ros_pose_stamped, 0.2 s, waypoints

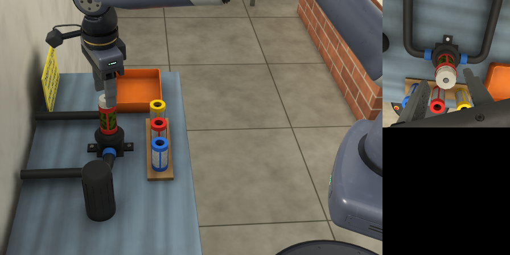R 659 164 978, 0 -1 -100, 79 -62 1, 52. Camera 213 832 1569, 27 -71 -65, -92 -39 4
pose: {position: {x: 0.6589, y: 0.1643, z: 0.9776}, orientation: {x: 0.899, y: 0.438, z: 0.000, w: 0.004}}
gripper: {position: 0.0517}

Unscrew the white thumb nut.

pose: {position: {x: 0.6591, y: 0.1641, z: 0.9670}, orientation: {x: 0.899, y: 0.438, z: 0.002, w: 0.000}}
gripper: {position: 0.0117}
